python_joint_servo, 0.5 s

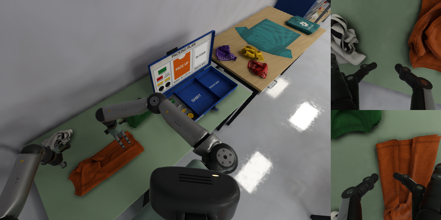R joints 97 0 -115 64 -70 17 -25, 604 -2 93, -1 0 -100, -100 -1 1, 32, tips 0 -26 145, 23 103 129, 0 24 146, -23 103 129. L joints 98 40 -113 75 -64 -1 126, 681 342 109, 24 6 -97, -97 -1 -24, 40, tips 0 30 145, 23 -103 129, 0 -28 146, -23 -98 133. Torso joints 743. Base. Camera 120 30 1053, 38 -36 -85, -66 -75 3
right.servo_j([1.693, 0.004, -2.013, 1.118, -1.221, 0.305, -0.443])
right.gripper.move(0.032)
right.move_thumb(0.000, -0.026, 0.145)
right.move_index(0.023, 0.103, 0.129)
right.move_middle(0.000, 0.024, 0.146)
right.move_ring(-0.023, 0.103, 0.129)
left.servo_j([1.705, 0.707, -1.969, 1.306, -1.125, -0.015, 2.204])
left.gripper.move(0.040)
left.move_thumb(0.000, 0.030, 0.145)
left.move_index(0.023, -0.103, 0.129)
left.move_middle(0.000, -0.028, 0.146)
left.move_ring(-0.023, -0.098, 0.133)
torso.move(0.743)
base.move(0.000, 0.000, 0.000)

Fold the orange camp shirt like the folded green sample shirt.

right.servo_j([1.686, 0.091, -1.952, 1.276, -1.232, 0.204, -0.250])
right.gripper.move(0.047)
right.move_thumb(0.000, -0.034, 0.145)
right.move_middle(0.000, 0.033, 0.146)
left.servo_j([1.734, 0.692, -1.996, 1.340, -1.114, 0.011, 1.962])
left.gripper.move(0.054)
left.move_thumb(0.000, 0.037, 0.145)
left.move_middle(0.000, -0.035, 0.146)
left.move_ring(-0.023, -0.102, 0.129)
